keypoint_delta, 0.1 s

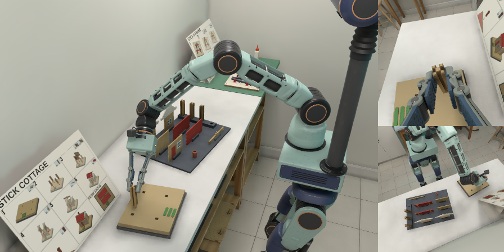R -188 881 1030, -14 64 -75, -98 0 19, 17. Base. Camera 1023, 0 53 85, 100 0 0

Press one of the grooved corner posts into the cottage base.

R494504491474500505508500500 B500500500
